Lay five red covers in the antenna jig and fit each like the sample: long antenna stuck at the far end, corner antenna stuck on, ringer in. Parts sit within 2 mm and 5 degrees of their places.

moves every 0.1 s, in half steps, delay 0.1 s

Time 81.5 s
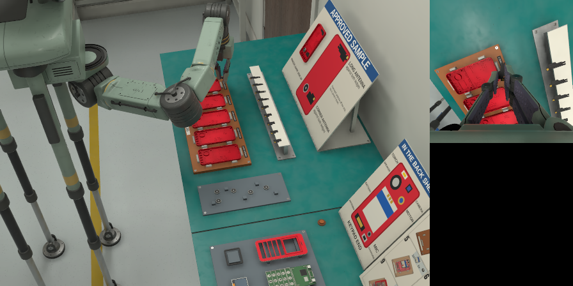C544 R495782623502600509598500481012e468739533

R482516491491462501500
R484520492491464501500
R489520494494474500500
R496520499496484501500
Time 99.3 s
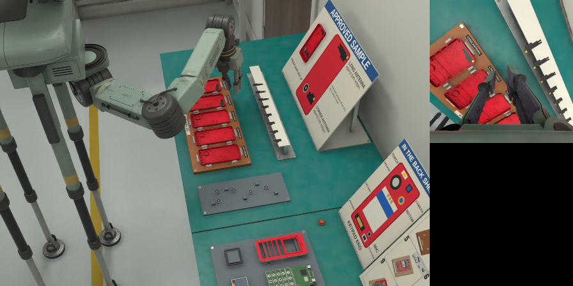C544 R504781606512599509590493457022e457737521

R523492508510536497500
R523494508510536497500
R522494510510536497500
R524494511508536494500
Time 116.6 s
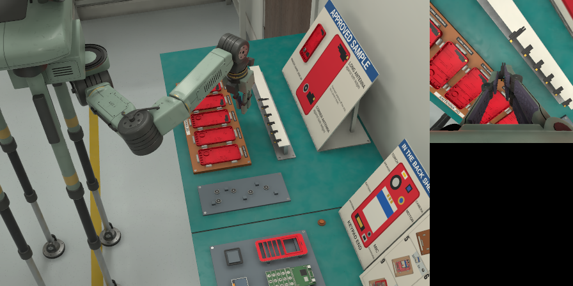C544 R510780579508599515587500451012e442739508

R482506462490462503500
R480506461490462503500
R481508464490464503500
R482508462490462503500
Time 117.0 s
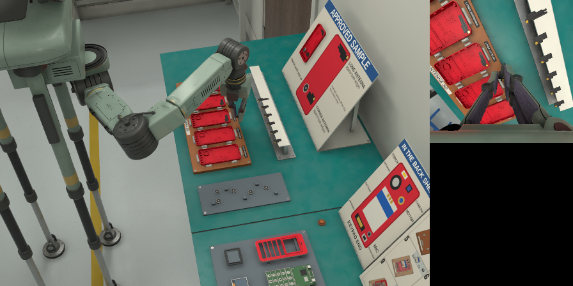C544 R507781572503599511596500473012e439741506

R482510462491462501500e474486489
R481512464491464501500e472476490
R481516464491462501500e472490488
R486520467492464499500
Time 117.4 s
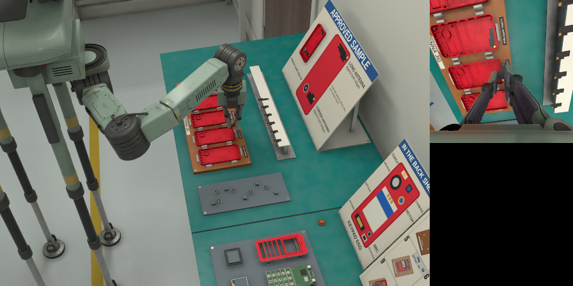C544 R502784563500600504600500504012e434739504

R492522480494474500500
R494520492496484501500
R498514499
hold
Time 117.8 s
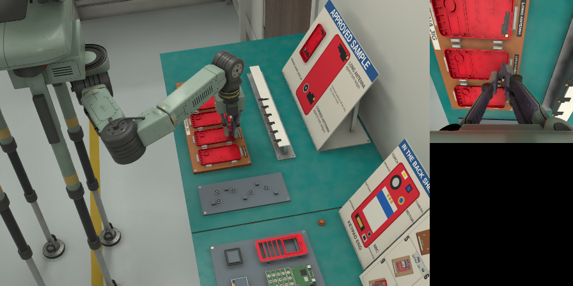C544 R500788559499600500598501521012e432741502

hold
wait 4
R500502500
R500504500
R502504501
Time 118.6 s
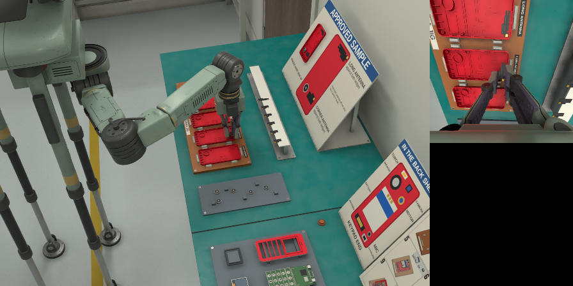C544 R500788559499600500598501521012e432741502

hold
R502500501
hold
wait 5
R500500500501498498510
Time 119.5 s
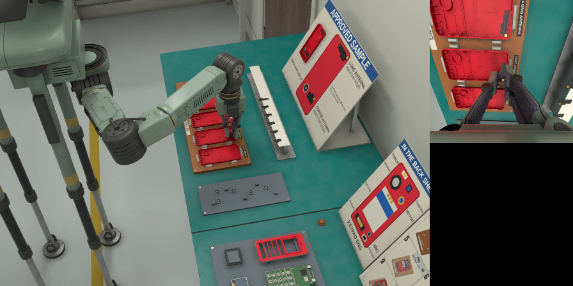C544 R501789559499600500598501521012e432741502

R500500500501498498507
R500500500500500500500
hold
hold
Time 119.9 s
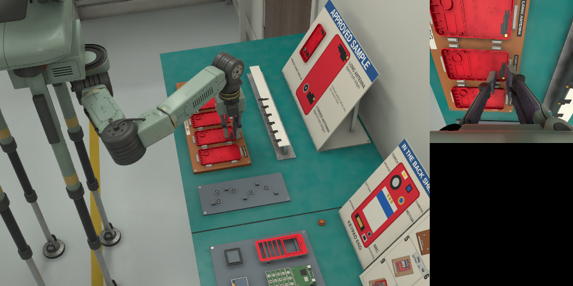C544 R501789559500600500598500521019e432742502

hold
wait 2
R507496505500502494500
R512494508503504486500
R513496511504506482500
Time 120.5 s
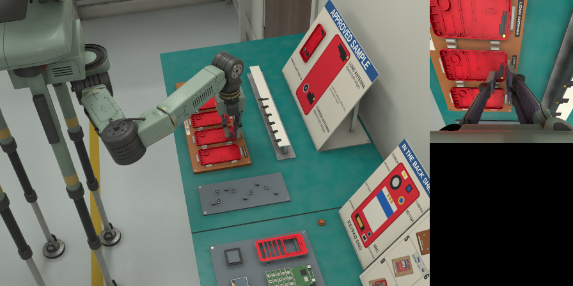C544 R502788560503600500598497520019e432741502

R513502511503506484500
R508508507501504490500
R503512503
R500512500
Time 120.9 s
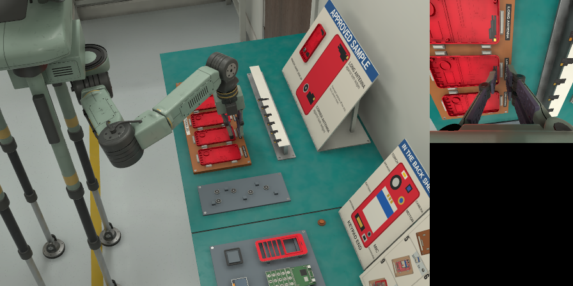C544 R504789562512599502598488517019e430743501

R500508500
hold
hold
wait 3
R500498500
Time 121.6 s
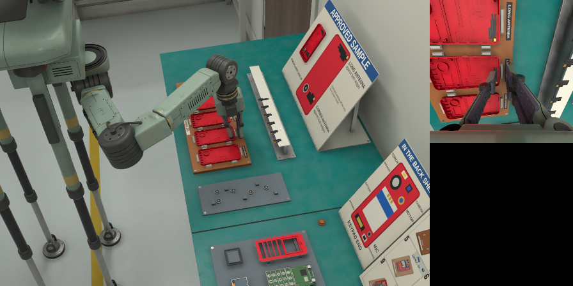C544 R504790562512599502598488517019e430744501

R500492500
R502482501502508501500
R503474503504516501503
R507474511506524502500
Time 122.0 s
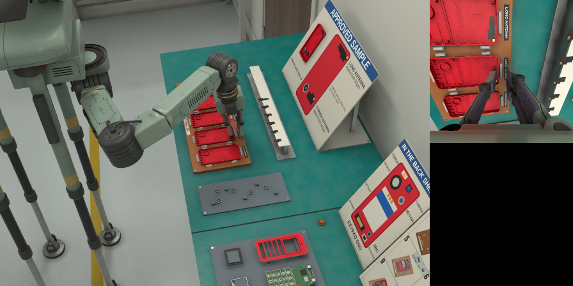C544 R504788562512599502598488513019e430743501

R510476519508532503500
R513480522509536503500
R517482525509538503500
R516486527508538501500
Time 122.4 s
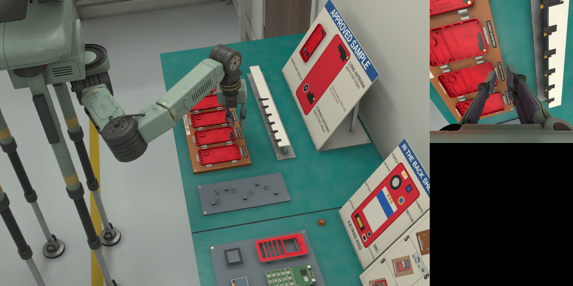C544 R506783566511599505599490489022e433739503

R518488528508536501500
R518490528509536499500
R518490528511536500500
R516492527509534499500
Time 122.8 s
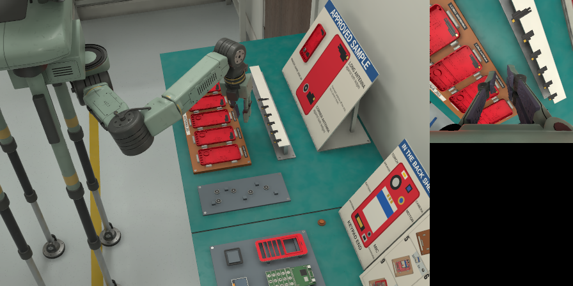C544 R510781572512599508592492463022e437737506

R518492528509536499500
R517494529510536497500
R519494530510536497500
R518494528508534496500
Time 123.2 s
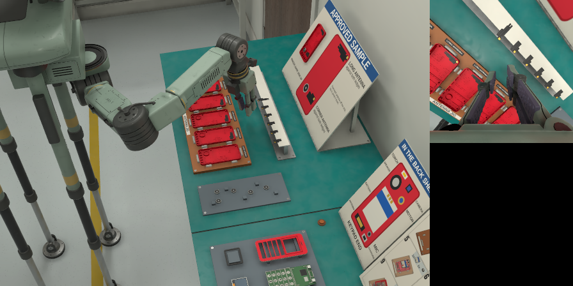C544 R514779578516598512579494439022e440735508

R520496528508534494500
R518496528508536494500
R518496528508536494500
R520498528508536494500
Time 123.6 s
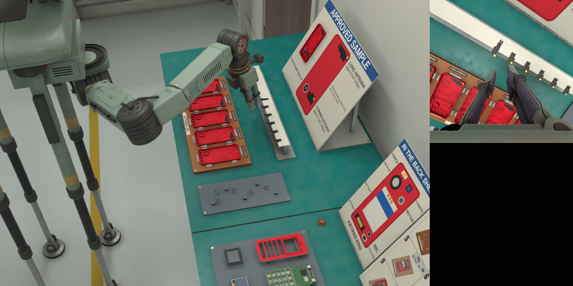C544 R518778583522597512560496420022e443732511

R520500528506534494500
R518500528506534494500
R517500529507536492500
R518504528505536491500
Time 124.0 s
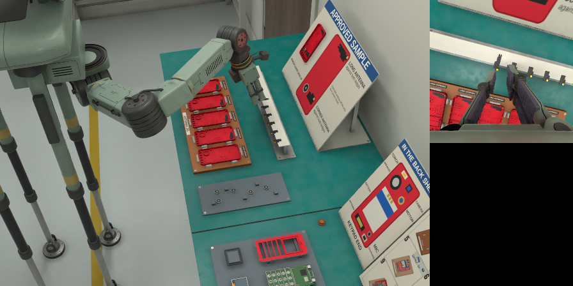C544 R521778589528595511541498409022e446729514

R517508525505534493500
R512514515504522495500
R504514506501510496500
R500510500
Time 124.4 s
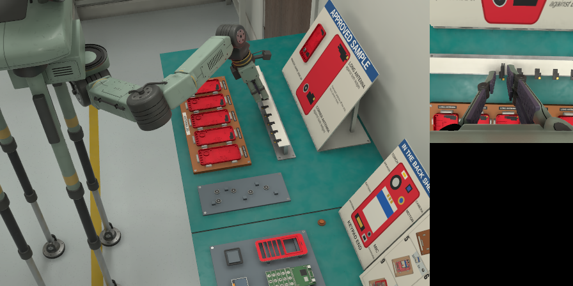C544 R525780594535594507518500402022e449726517

hold
R500500500500500500500
hold
R500500500
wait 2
R500506500
R498512499
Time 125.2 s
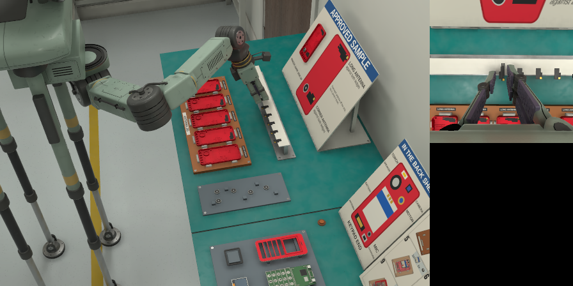C544 R525781594535593506518500402022e449727517

R498514499
R500510500
hold
hold
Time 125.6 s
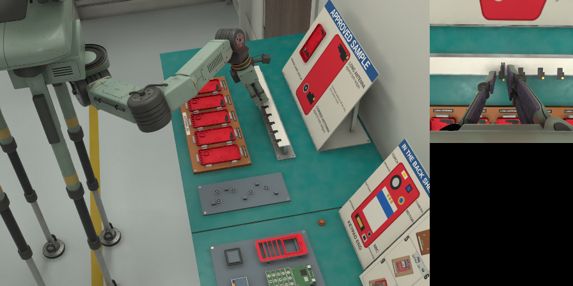C544 R524783594535593506518500402022e449728517

R500504500500500500487
hold
hold
hold
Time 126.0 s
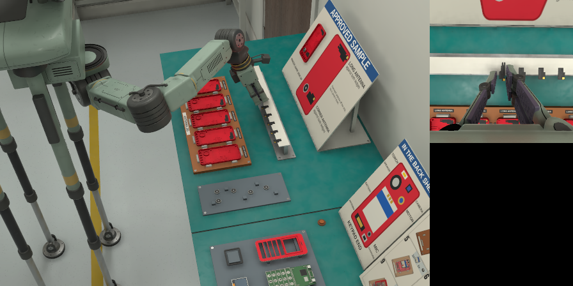C544 R524783594536593507518500402015e449728517

R502502501
R502502501500502500495
hold
hold
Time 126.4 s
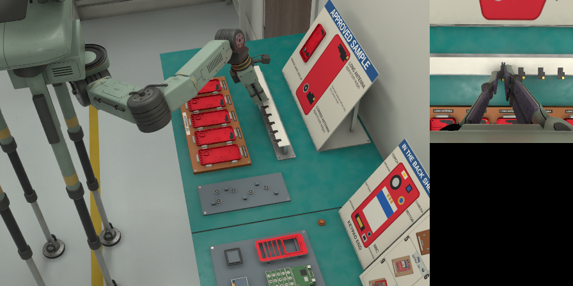C544 R524783594536593506517500401012e449728517

R501490498499496502500
R498478493499488504500
R493478478498478506500
R486486463498468506500
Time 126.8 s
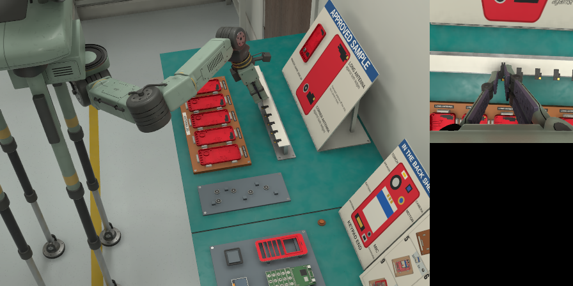C544 R524780593534594508523500403012e449727517

R484494454497464508500
R483498453497464509500
R482500455497464509500
R481500453495462509500
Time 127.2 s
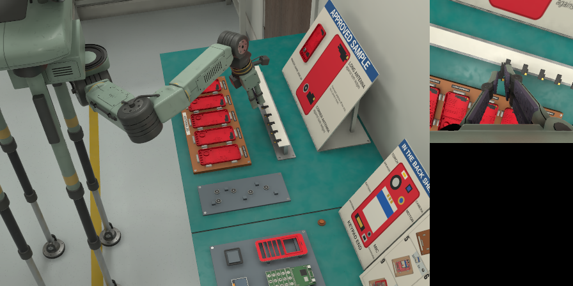C544 R521779583526596513547500412011e443731511

R481500451495462507500
R483502452495462507500
R483504452494462506500
R483504453492464506500
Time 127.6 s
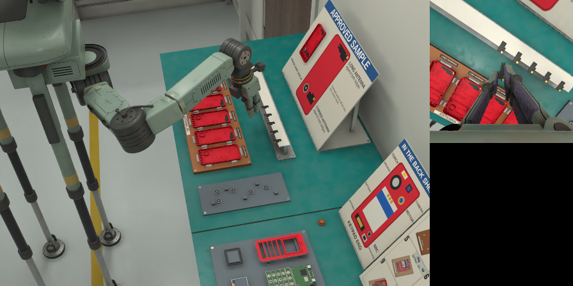C544 R517779573517597516570500428012e438735507

R483504453491464507500
R483504453492464506500
R483504453492462506500
R483504452492462506500
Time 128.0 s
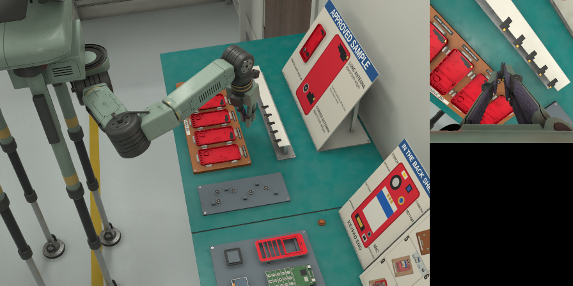C544 R513780564509598515584500446012e435738505

R483506452492462504500
R483508453492464504500
R481508451490462503500
R483508452490462503500
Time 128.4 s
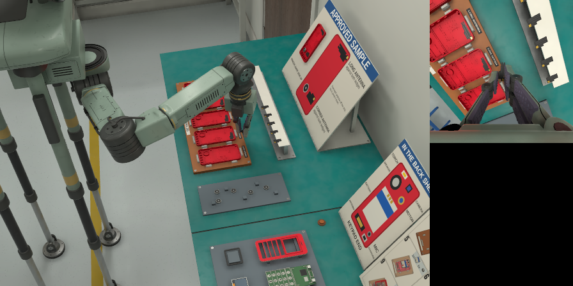C544 R510781554503599511596500472012e432740503

R484510454491464501500
R483512453491464501500e473482492
R484516456489464500500e472476494
R487518459490464499500
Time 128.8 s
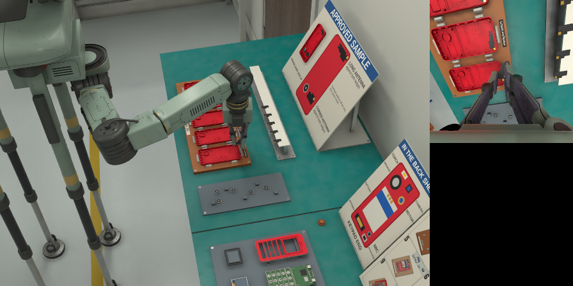C544 R506783544500600505600500499011e427739501

R492522474494474500500
R496520488498486499500
R499514497498494499500
hold
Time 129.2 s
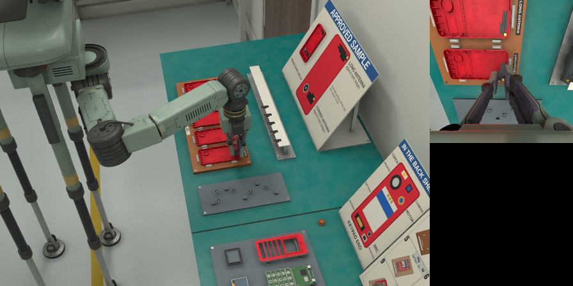C544 R504788538500600500598500519012e423739499

hold
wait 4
R500502500
R500504500
R502504501
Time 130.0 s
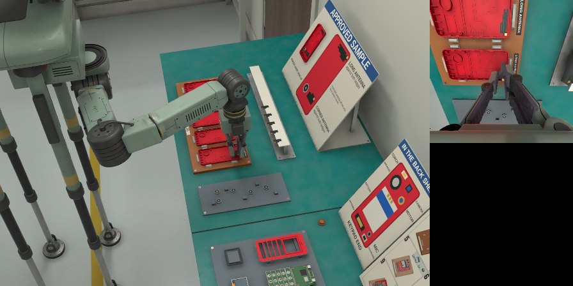C544 R504788538500600500598500519012e423740499

R504502501
hold
hold
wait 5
R500500500500500500510
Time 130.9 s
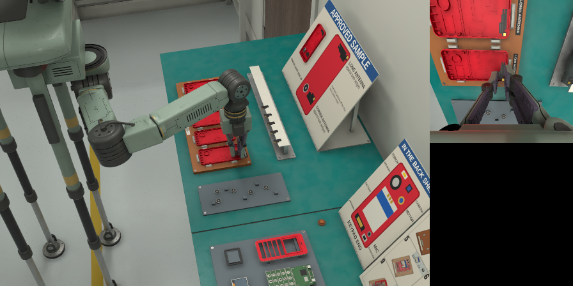C544 R504789538500600500598500519012e424740499

R500500500500500500507
hold
hold
hold
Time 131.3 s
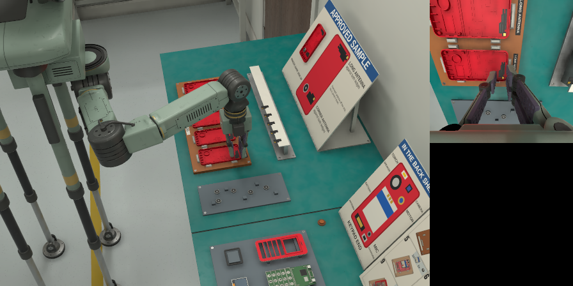C544 R504789538500600500598500519019e424740499

hold
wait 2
R505498504502500494500
R511494510503502486500
R515498512503502484500
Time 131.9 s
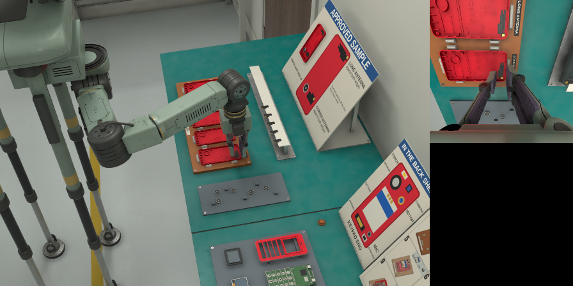C544 R505789539502600500598498519019e423740499

R513502511503502484500
R508508507501502490500
R503510503
R499512502
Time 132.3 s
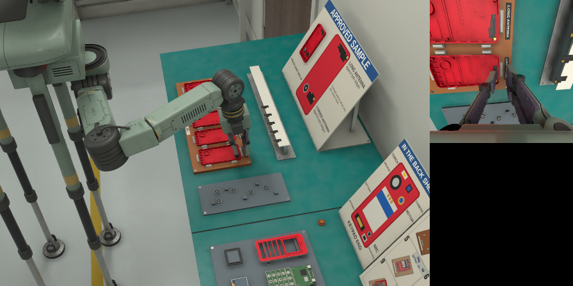C544 R507789541512599502598488517019e421742498

R500508500
hold
hold
R500502500
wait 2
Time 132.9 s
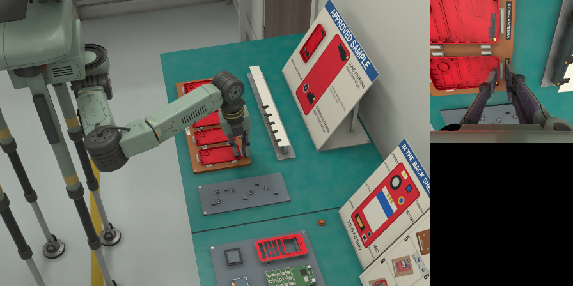C544 R507790541512599502598488517019e421743498

R500498500
R500494500
R501482503502508501500
R504472508504516501503
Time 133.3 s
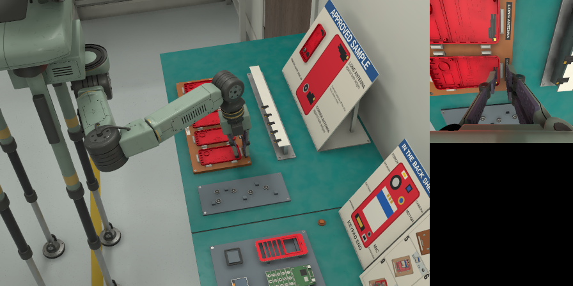C544 R507790541512599502598488516019e421743498

R507470517508526503500
R510476525509532503500
R514480533510536501500
R515482535510536501500
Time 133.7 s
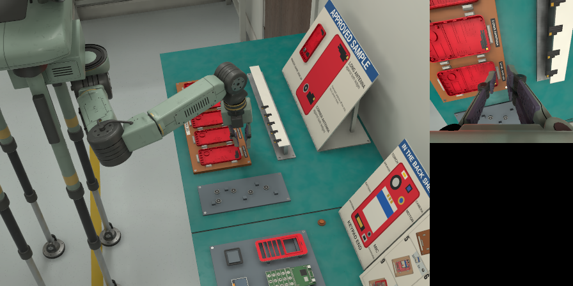C544 R509784544511599505599489499022e424739499

R514486537510538501500
R515490535510536501500
R516490538511536500500
R516490538511536498500
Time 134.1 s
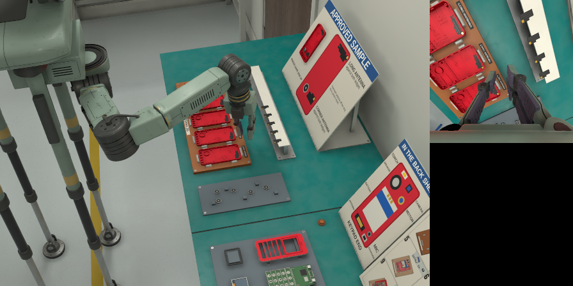C544 R512781553511599509595492469022e428737502

R516492538510536497500
R515494535510536497500
R516494538511536498500
R516494538510534495500
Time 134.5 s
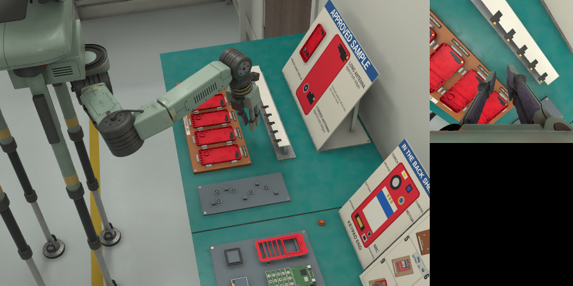C544 R515779560515598512584493447022e431735503

R516494538510534495500
R516496538510536495500
R516496538508536494500
R516496538508536494500
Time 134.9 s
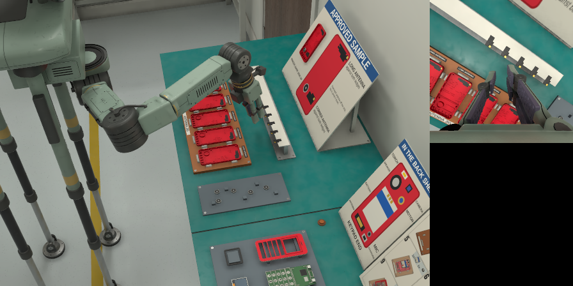C544 R519778568523596515565496424022e434733505

R516498538509536493500
R519500536507536492500
R517500536507534492500
R517500536507534492500
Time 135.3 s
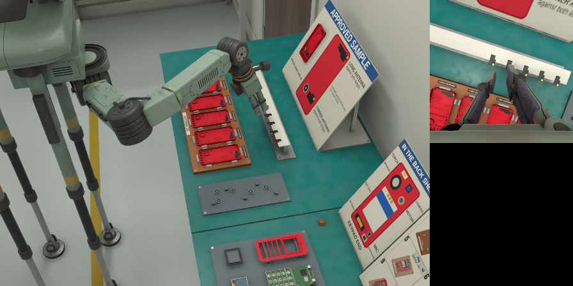C544 R523778576531594512543498410022e437730508

R515504535505534491500
R514508533505534491500
R510512520505524493500
R504514508
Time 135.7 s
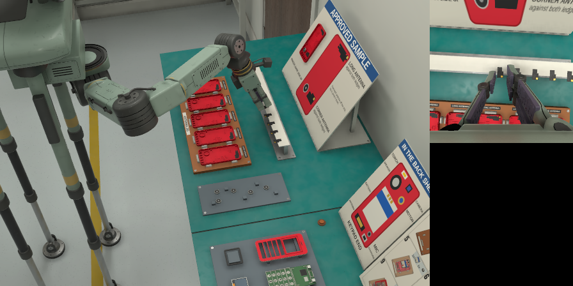C544 R526779583538592508522499403022e441726512

R500512500501504498500
hold
R500500500500500500500
hold
hold
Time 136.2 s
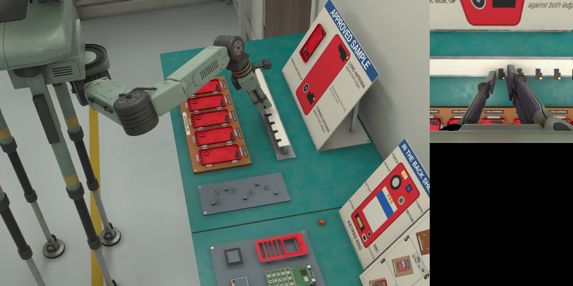C544 R526781584540591507517500401022e441726512

R498506499
R499512497
R501512498
R500508500
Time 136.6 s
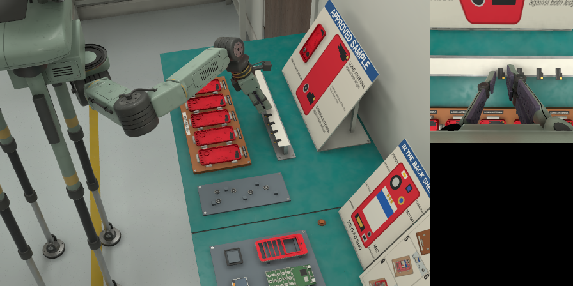C544 R526782584540591507517500402022e441726512

R500506500
R500504500
hold
R500504500500500500487
hold
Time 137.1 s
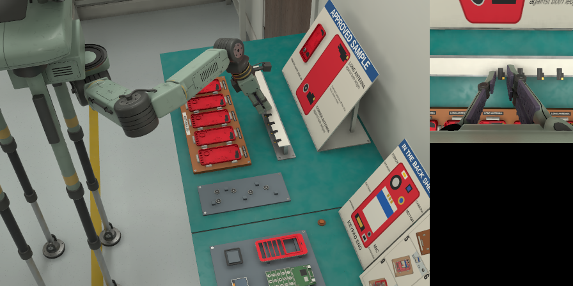C544 R526783584540591507517500402022e441727512

hold
hold
hold
hold
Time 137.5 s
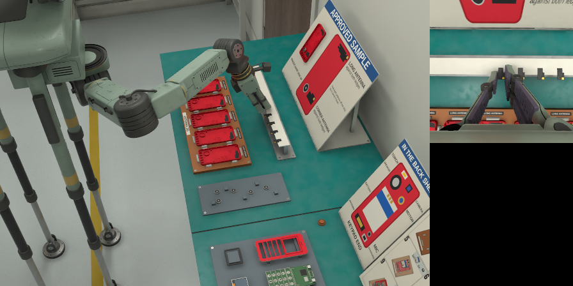C544 R526783584540591508517500402013e441727512

hold
R500502500499500502490
hold
hold
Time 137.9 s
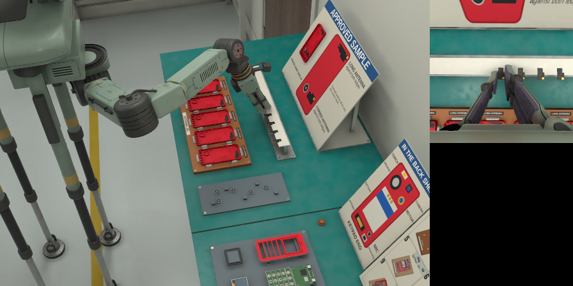C544 R526783584540591507517500402013e441727512

hold
hold
R499488502500494500500
R492476504499488502500
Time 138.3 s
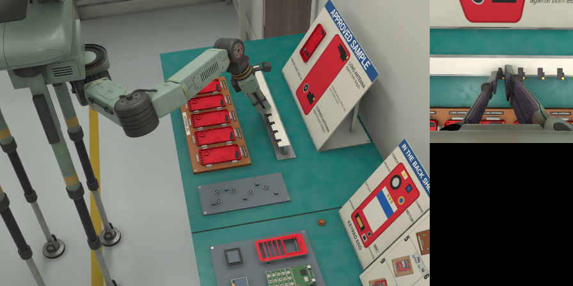C544 R526783584540591507517500402013e441727512

R476476515498478506500
R462484525497468509500
R453494530496462511500
R451496529496462511500
